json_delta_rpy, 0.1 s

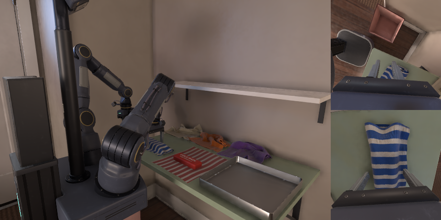R 469 163 24, 0 -1 -100, -100 0 0, 98. L 372 312 102, 0 0 -100, 94 35 0, 33. Base. Camera -248 -771 489, 64 74 -22, 76 -65 -1

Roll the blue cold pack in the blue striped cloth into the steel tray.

{"right": {"position": {"x": 0.2, "y": -0.2, "z": -1.3}}}
